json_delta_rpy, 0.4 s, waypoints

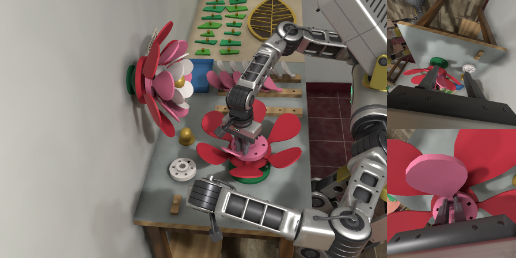R 408 137 129, 0 0 -100, 93 -37 0, 12. L 420 400 215, 8 -56 -83, 99 13 0, 60. Base. Camera 210 1012 1086, 27 -67 -69, -95 -28 -10

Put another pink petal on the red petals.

{"right": {"position": {"x": 0.3, "y": -0.6, "z": 2.9}, "rotation": {"roll": -0.2, "pitch": 0.1, "yaw": -0.8}, "grip": 0.25}, "left": {"position": {"x": 0.0, "y": -0.1, "z": 0.1}}}
